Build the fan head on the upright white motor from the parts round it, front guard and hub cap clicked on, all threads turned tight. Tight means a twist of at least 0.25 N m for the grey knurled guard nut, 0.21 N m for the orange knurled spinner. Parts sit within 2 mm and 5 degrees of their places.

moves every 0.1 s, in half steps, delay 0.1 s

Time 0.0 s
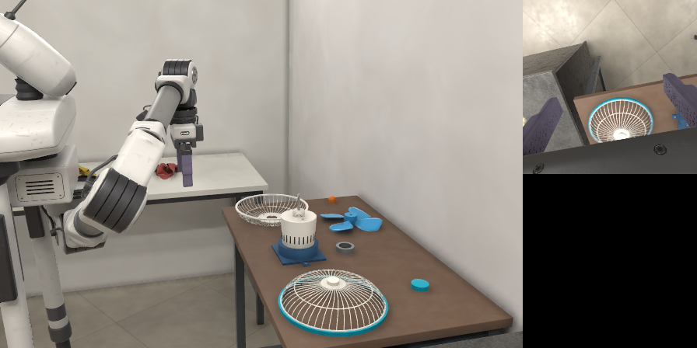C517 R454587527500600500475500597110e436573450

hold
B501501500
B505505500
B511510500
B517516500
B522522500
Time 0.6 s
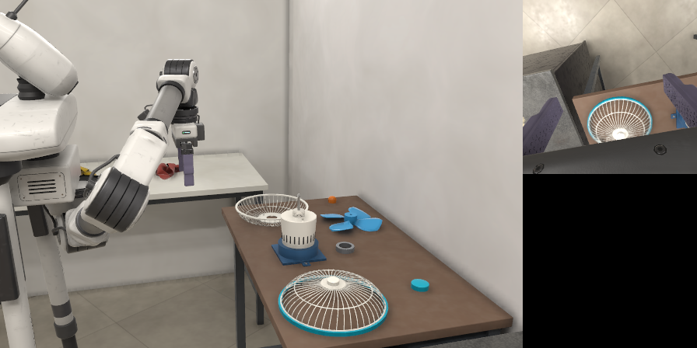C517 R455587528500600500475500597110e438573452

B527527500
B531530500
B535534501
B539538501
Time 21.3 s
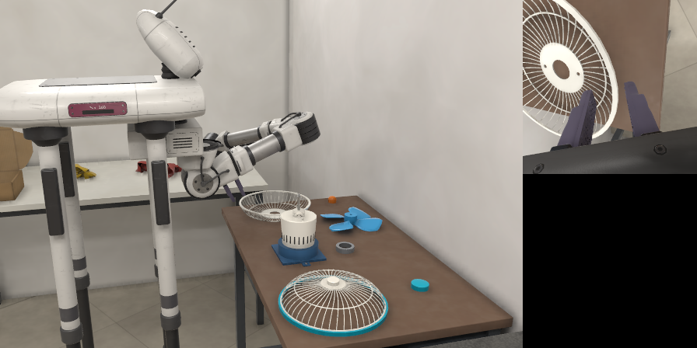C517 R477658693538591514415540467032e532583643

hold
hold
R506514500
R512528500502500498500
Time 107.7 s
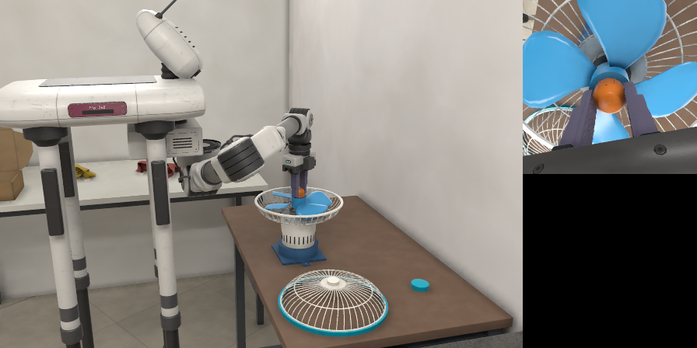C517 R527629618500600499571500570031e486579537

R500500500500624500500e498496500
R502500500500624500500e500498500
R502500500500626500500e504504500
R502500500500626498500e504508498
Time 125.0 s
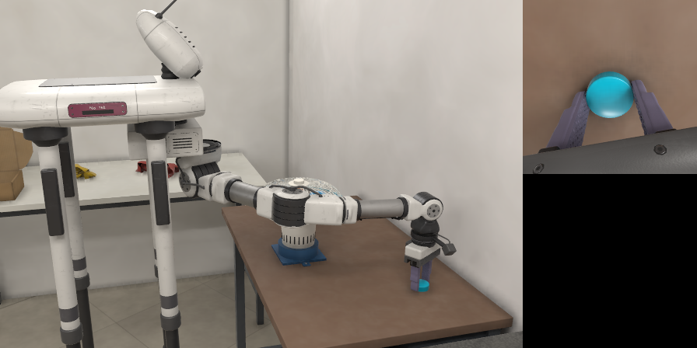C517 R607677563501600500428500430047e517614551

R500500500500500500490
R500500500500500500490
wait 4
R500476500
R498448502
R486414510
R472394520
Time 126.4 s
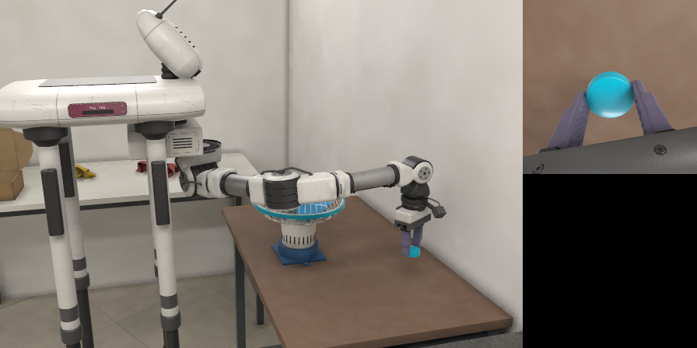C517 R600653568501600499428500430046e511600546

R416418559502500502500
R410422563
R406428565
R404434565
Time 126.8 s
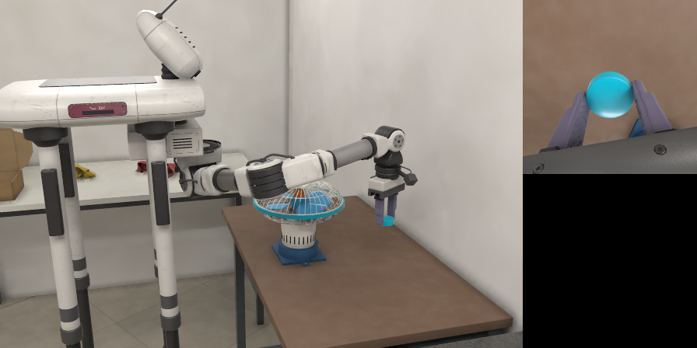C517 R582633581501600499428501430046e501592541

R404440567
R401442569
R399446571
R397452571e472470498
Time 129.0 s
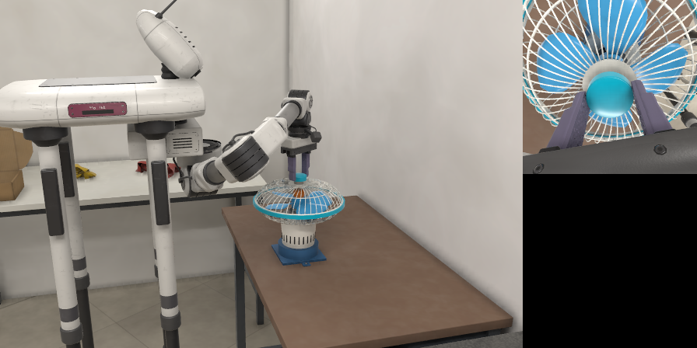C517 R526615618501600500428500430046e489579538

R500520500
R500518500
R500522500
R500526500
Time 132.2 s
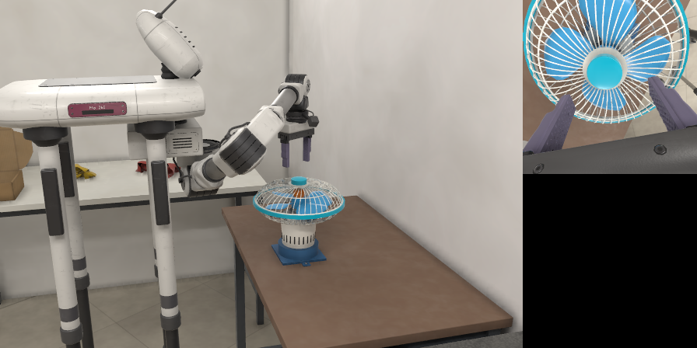C517 R524604618501600500428501431080e487575540

R488472500e512502506
R494490500e508502504
Re504500502
hold
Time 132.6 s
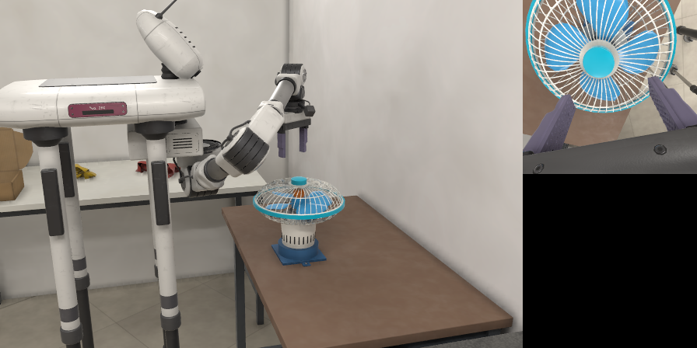C517 R521596618501600500428501430080e489575541

hold
hold
hold
hold
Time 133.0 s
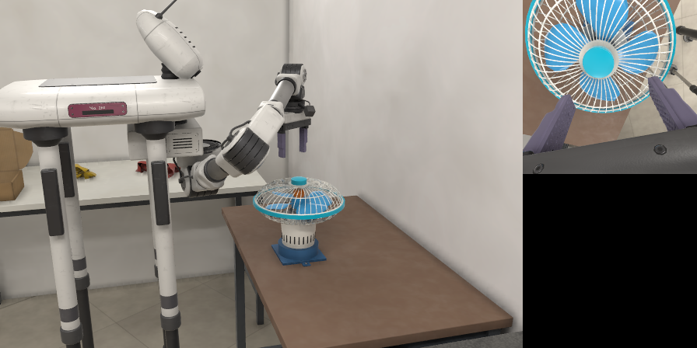C517 R521597618500600500428500431080e489575541

hold
hold
hold
hold
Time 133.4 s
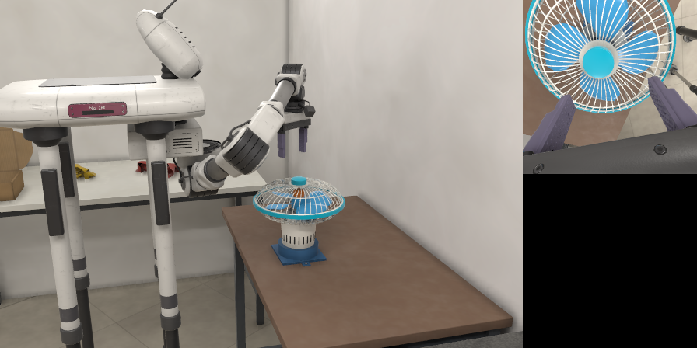C517 R521597618500600500428500431080e489575541

done
